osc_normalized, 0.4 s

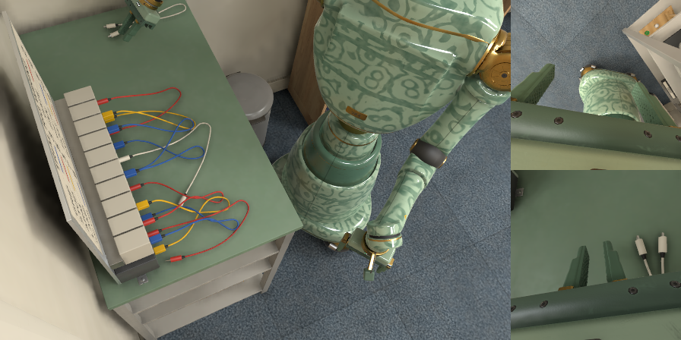R 220 -723 913, 62 -33 -71, -48 -88 -1, 22. L 431 198 789, 0 0 -100, 0 -100 0, 110. Base. Camera 934 41 2041, -42 -16 -89, -50 87 8

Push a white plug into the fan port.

[-0.334, -0.282, -0.155, 0.017, 0.007, 0.033, 0.60, 0.000, 0.000, 0.000, 0.000, 0.000, 0.000, -1.00, 0.000, 0.000, 0.000]
